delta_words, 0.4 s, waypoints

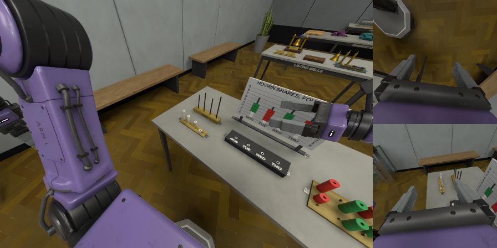R 281 244 282, -69 30 66, 68 -5 73, 94. L -515 334 254, 0 100 0, -86 0 50, 94. Base. Head 30 46. Camera 609, 0 72 69, 100 0 0

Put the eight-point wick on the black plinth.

R left 1 away 1 L left 1 near 1 B500500439
